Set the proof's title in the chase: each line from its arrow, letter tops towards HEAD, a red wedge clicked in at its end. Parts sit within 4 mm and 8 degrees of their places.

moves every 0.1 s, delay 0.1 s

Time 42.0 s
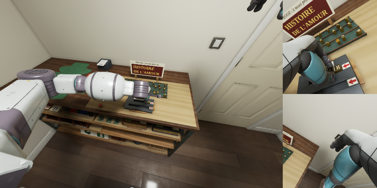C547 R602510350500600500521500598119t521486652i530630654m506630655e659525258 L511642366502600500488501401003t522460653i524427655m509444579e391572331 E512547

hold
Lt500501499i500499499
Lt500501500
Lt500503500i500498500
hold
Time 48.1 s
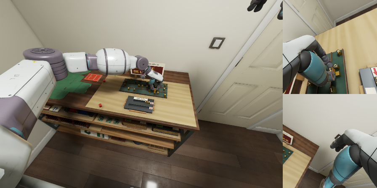C547 R602510349500600500521500598119t521486652i530630654m506630655e659525258 L530635389501600501400501499003t521459653i524427655m509444579e405556341 E512547

L483500481499537501500e505516500
L483500481499539501500e510512502
L484500482499540501500e514508504
L484499482499539501500e517504505
L483500482498539501500e518502506
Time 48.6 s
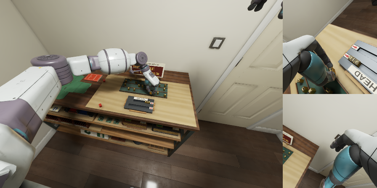C547 R602510349500600500521500598119t521486652i530630654m506630655e659525258 L521635379502600501423501564003t521459653i524427655m509444579e409561341 E512547

L483499483499539501500e519499506
L483501482499539502500e519498506
L483500483499539502500e518495506
L484501483499538502500e516496506
L486500485499533502500e513496504
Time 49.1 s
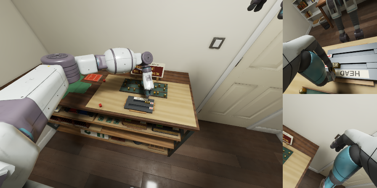C547 R602510349500600500521500598119t521486652i530630654m506630655e659525258 L512635370502600500484500599003t521459653i524427655m509444579e416560344 E512547

L488500488500527502500e510495503
L491500492500520501500
L494503494499513501500
L497504497500506501500
L499504499500502501500
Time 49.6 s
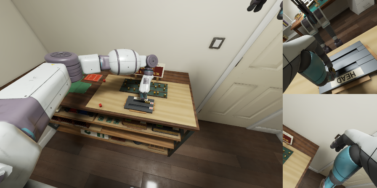C547 R602510350500600500521500598119t521486652i530630654m506630655e659525258 L507636366502600500516500599003t521459653i524427655m509444579e419560345 E512547

hold
L500501500500500501500
hold
hold
hold
L500502500500498500500
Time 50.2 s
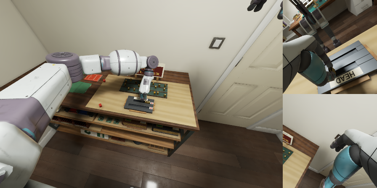C547 R602510350500600500521500598119t521486652i530630654m506630655e659525258 L507637366500600500517500599003t521459653i524427655m509444579e419560345 E512547

L500505499500496500500
L500506499500496500500
L500505499500497500500t503489497i501510497
L500505500
L500506500
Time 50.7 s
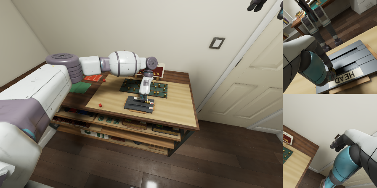C547 R602510350500600500521500598119t521486652i530630654m506630655e659525258 L507639365500600500511500599003t522459653i524427655m509444579e419562344 E512547

L500506500
L501505499
L502505499
L503504500
L502503500
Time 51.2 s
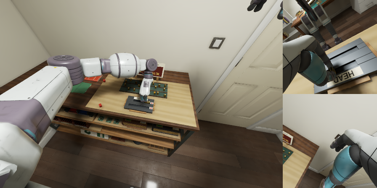C547 R602510350500600500521500598119t521486652i530630654m506630655e659525258 L508642365500600500511500599003t522459653i524427655m509444579e420563344 E512547

hold
hold
hold
Lt501495499i501505499
Lt500501500i500499500
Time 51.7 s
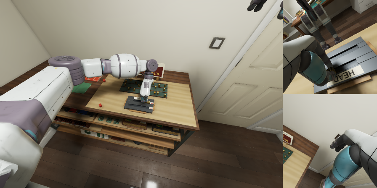C547 R602510350500600500521500598119t521486652i530630654m506630655e659525258 L508643365500600500511500599003t522459653i524427655m509444579e420564344 E512547

hold
Lt500501500
Lt500501500i500499500
Lt500501500
Lt500503500i499497500
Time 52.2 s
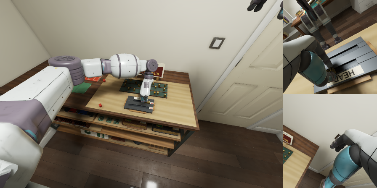C547 R602510350500600500521500598119t521486652i530630654m506630655e659525258 L508643365500600500511500599006t522461653i524425655m509444579e420564344 E512547

hold
Li499497500m500500502
Lt499500500i500498500m500499505
L500498500m500501505
L500494500i500499500m500501509e499494501
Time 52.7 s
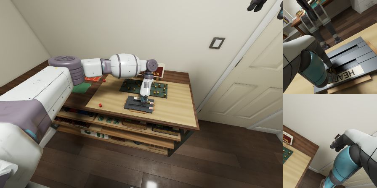C547 R602510350500600500521500598119t521486652i530630654m506630655e659525258 L508642365500600500511500599010t521464653i523421655m509444583e420564344 E512547

L500489500m500501506e499491501
L500485500m500499505e498491501
L497487504500499500500m500500503
L490492511500497500500m500500503
L482495522500494500500
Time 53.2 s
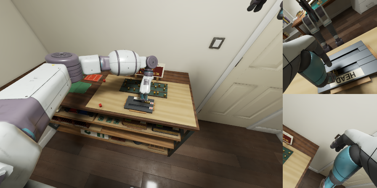C547 R602510350500600500521500598119t521486652i530630654m506630655e659525258 L506636367500600500510500600010t521463653i523420655m509445591e418560344 E512547

L474497531500491500500m500500502
L469498536500490500500e487496497
L467498538500489500500e488495497
L468498538500489500500e491496498
L469500537501490500500e494498498
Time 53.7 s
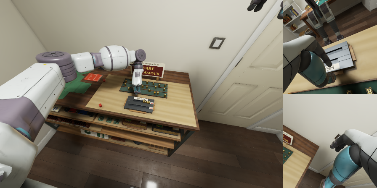C547 R602510349500600500521500598119t521486652i530630654m506630655e659525258 L491635386501600499491501600010t521463653i523420655m509445593e412558343 E512547

L469501537501490500500e497499499
L468500538501490500500e500499500
L468502537501489501500e503501501
L469502537501489501500e507501502
L471502535501491501500e511501503
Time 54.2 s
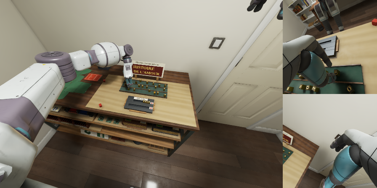C547 R602510350500600500521500598119t521486652i530630654m506630655e659525258 L473636407501600499471501596010t521463653i523420655m509445593e413559343 E512547

L475502531501492500500e513501504
L482503523501494500500
L487502516501496501500
L494502509501498501500
L498501504
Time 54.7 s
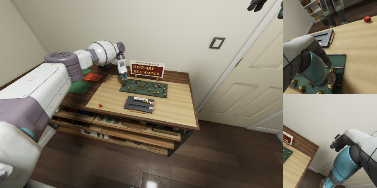C547 R602510349500600500521500598119t521486652i530630654m506630655e659525258 L464637418501600499462501592010t521463653i523420655m509445593e419560345 E512547

hold
hold
L501501499500499500500
L504503497500495500500
L507505494500491500500
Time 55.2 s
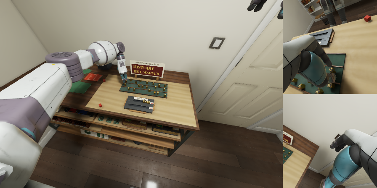C547 R602510349500600500521500598119t521486652i530630654m506630655e659525258 L465638417501600500459501591010t521463653i523420655m509445593e418560344 E512547

L507505494500490500500
L506505495500492500500
L504509497500495500500
L501514499
L500512500
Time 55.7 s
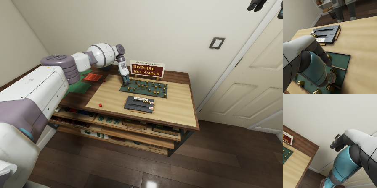C547 R602510349500600500521500598119t521486652i530630654m506630655e659525258 L467642415500600500448500585010t521463653i523420655m509445593e415563343 E512547

L500507500
L500503500
hold
hold
hold
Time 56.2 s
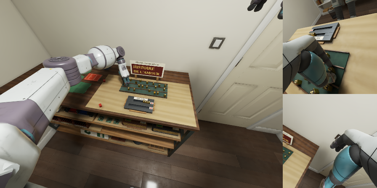C547 R602510349500600500521500598119t521486652i530630654m506630655e659525258 L467644415500600500448500585010t521463653i523420655m509445593e415564343 E512547

Lt500499500i500503500
Lt500496500i500506500
hold
Lt500496500i501506500
Lt500499500
Lt501497499i501505498m500500499
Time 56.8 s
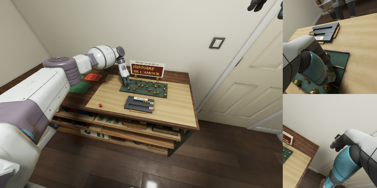C547 R602510349500600500521500598119t521486652i530630654m506630655e659525258 L467644415500600500448500585004t521461653i524426656m509445593e415564343 E512547

Lt501492498i501509497m500500496
Lt502488497i502511496
L500499500t501488497m500500496
L500495500t501488497i502511497m500500496
L500490500m500500496e497492501
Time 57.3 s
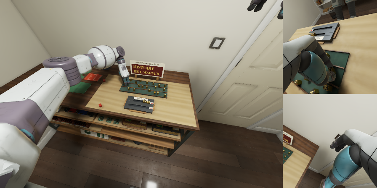C547 R602510349500600500521500598119t521486652i530630654m506630655e659525258 L467643415500600500448500585003t521460653i524427655m509445587e415564343 E512547

L500484500m500500496e496489501
L501481499m500500496e495489500
L506486492500503500500
L512494483499507500500m500500496
L522497471499512500500
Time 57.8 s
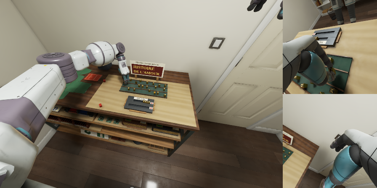C547 R602510350500600500521500598119t521486652i530630654m506630655e659525258 L470637412500600500452500588003t521459653i524427655m509445582e412560343 E512547

L529496463500516500500
L531497459500517500500t502489497m500499498e494496499
L532498458499517500500e499496501
L532498458499518499500e503498502
L532499459499518499500e506500502
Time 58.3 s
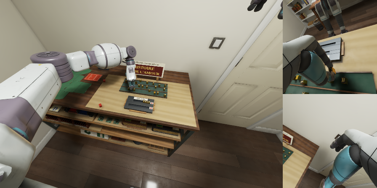C547 R602510349500600500521500598119t521486652i530630654m506630655e659525258 L486635390500600501482499598003t521459653i524427655m509444578e409558342 E512547

L531499459499517500500e510501503
L531501459499517500500e513502504
L528501464499515500500e514502504
L523500471499513500500e513502504
L517501479499509500500e511502503
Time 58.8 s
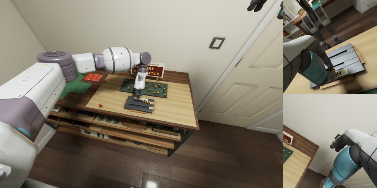C547 R602510349500600500521500598119t521486652i530630654m506630655e659525258 L501635371500600501511499599003t521459653i524427655m509444578e415558344 E512547

L511502485499506500500e508502502
L505503493
L502505497499501499500
L500504500
hold
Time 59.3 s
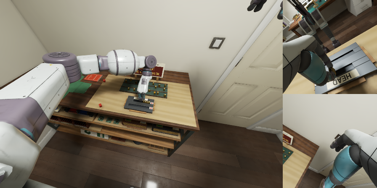C547 R602510349500600500521500598119t521486652i530630654m506630655e659525258 L504637366501600500517500599003t521459653i524427655m509444578e417560344 E512547

hold
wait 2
L500502500500498500500
L500505499500496500500
L500506499500495500500
L500505499
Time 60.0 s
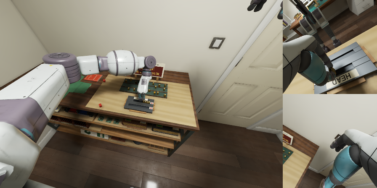C547 R602510349500600500521500598119t521486652i530630654m506630655e659525258 L504638366500600500513500599003t521459653i524427655m509444578e416561344 E512547

L500505500
L500506500
L500506500
L501505500
L503504499
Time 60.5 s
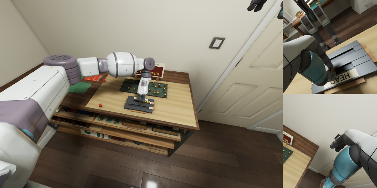C547 R602510349500600500521500598119t521486652i530630654m506630655e659525258 L504641366501600500511500599003t521459653i524427655m509444578e416563343 E512547

L503504499
L502503500
hold
hold
Lt502490497i501510497
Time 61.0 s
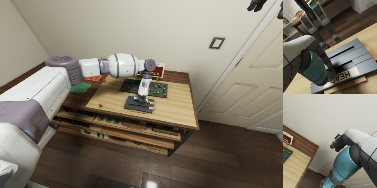C547 R602510349500600500521500598119t521486652i530630654m506630655e659525258 L505643366501600500511500599003t521459653i524427655m509444578e417563343 E512547

Lt501496499i500504499
Lt500501500i500499500
L500500500
Lt500501500
Lt500501500i500499500
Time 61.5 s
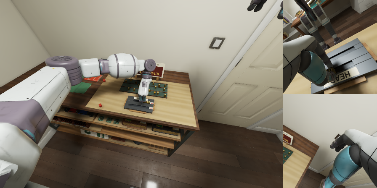C547 R602510349500600500521500598119t521486652i530630654m506630655e659525258 L505643366501600500511500599006t521461653i524425655m509444578e417563343 E512547

Lt500502500i500498500
Lt500505500i499495500
Lt500504500m500500501
Lt500501500m500500502
Lm500502509
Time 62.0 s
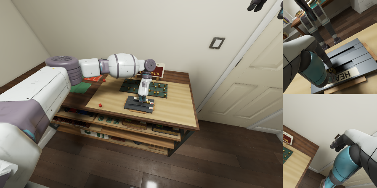C547 R602510349500600500521500598119t521486652i530630654m506630655e659525258 L505643366501600500511500599012t521465653i523421655m509444579e417563343 E512547

L500497500t500498500i500500499m500501506
L500493500m500501509
L500487500m500500506e499490501
L500484500500499500500m499500506
L501487503500494500500
